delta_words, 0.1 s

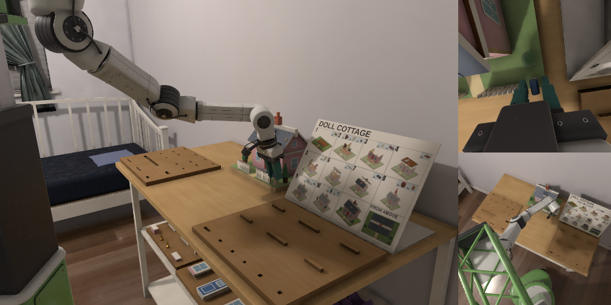R 153 452 1192, 22 97 14, 52 0 -85, 28. Base. Camera 1314, -1 29 96, 100 3 0

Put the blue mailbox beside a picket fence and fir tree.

R left 4 up 16 near 2
